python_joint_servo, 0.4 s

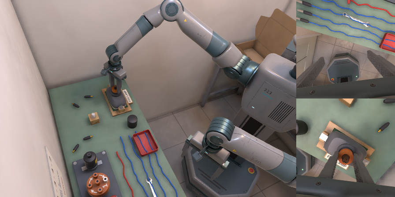R joints -25 125 -25 85 139 -50 157, 439 -734 112, 0 0 -100, -3 -100 0, 42. L joints 104 0 -87 77 103 -96 78, 589 -118 264, 0 0 -100, 0 -100 0, 128. Torso joints 658. Base. Camera 1034 -97 1096, -53 -36 -77, -64 76 9
right.servo_j([-0.434, 2.177, -0.435, 1.476, 2.434, -0.870, 2.742])
right.gripper.move(0.042)
left.servo_j([1.819, -0.003, -1.510, 1.341, 1.799, -1.682, 1.366])
left.gripper.move(0.128)
torso.move(0.658)
base.move(0.000, 0.000, 0.000)

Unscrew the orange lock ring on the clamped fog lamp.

right.servo_j([-0.324, 2.058, -0.349, 1.489, 2.189, -0.980, 1.990])
right.gripper.move(0.032)
left.servo_j([1.820, -0.002, -1.509, 1.342, 1.800, -1.683, 1.367])
torso.move(0.657)
